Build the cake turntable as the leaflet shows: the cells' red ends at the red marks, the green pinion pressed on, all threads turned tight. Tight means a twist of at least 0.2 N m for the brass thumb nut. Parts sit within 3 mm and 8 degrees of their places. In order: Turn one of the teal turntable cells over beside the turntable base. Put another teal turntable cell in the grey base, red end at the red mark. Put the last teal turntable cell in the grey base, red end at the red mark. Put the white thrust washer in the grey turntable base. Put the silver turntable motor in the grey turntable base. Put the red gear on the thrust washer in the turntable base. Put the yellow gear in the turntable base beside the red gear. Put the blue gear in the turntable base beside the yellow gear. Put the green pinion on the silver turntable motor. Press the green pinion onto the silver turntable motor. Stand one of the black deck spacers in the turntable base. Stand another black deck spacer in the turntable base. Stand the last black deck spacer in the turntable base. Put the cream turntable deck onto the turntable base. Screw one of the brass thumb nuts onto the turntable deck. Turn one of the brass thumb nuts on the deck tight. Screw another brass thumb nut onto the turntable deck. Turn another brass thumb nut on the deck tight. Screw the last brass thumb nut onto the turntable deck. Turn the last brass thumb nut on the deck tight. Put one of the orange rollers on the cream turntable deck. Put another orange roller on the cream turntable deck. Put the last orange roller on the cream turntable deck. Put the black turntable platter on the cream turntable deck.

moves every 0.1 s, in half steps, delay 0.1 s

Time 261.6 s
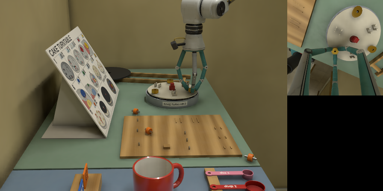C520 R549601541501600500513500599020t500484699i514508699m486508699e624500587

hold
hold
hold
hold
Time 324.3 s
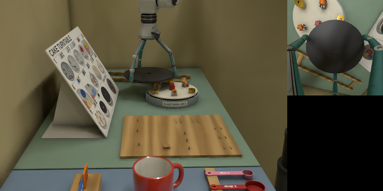C520 R511595566500600500401499517175t500395694i591552694m410552694e569511636

R602496422501540498500
R600498425501538498500
R578506442501526498500
R552514462501514498500i491494504m509494503
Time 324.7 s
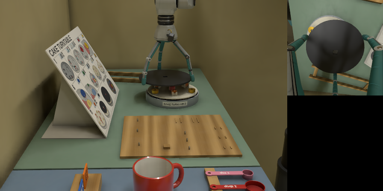C520 R527595554500600501407500537175t500395694i591552694m410552694e568513635

R526514481
hold
hold
R503496499
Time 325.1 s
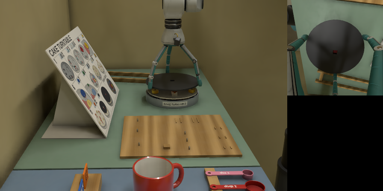C520 R532597551501600501409500541175t500395694i591552694m410552694e566516633

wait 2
R503502499499500502500
R503508499
R504508500
R503504499
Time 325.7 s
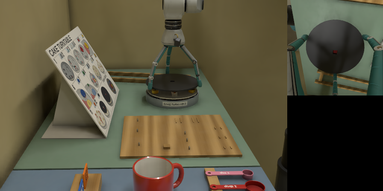C520 R532598551500600501409500541175t500395694i591552694m410552694e567516634

hold
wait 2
R503500499t500504502i495497502m504497502
R503502499t500501500i500500501m500500501
Rt500499499i501501499m499501499
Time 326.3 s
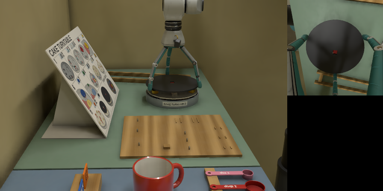C520 R532599551500600501409500541175t500395694i591552694m409552694e567516634

R503496499t500498499i501501499m499501499
R503478499t500498498i502501498m498501498
R503456499t500497498i502501498m498501498
R504422498t500495496i505503496m495503496
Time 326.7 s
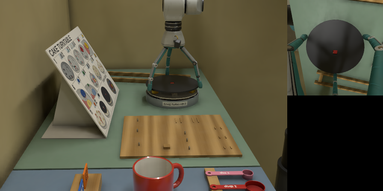C520 R532599551500600501409500541175t500393692i593553693m408554693e567516634

R504398498t500495497i505503496m495503496
R503398499t500496498
R503416499t500498499m498501498
R503448499i501501499
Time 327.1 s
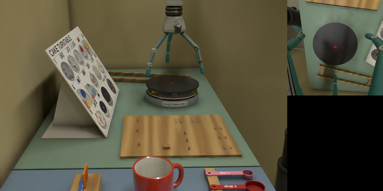C520 R532584551500600501409500541175t500387688i598556688m402557688e567512635

hold
Rm499500500
hold
hold
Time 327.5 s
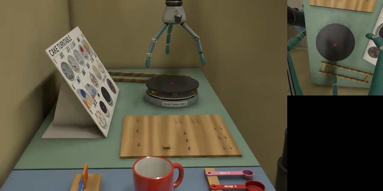C520 R532578551500600501409500541175t500386688i599557687m401557687e567510635

hold
hold
hold
hold
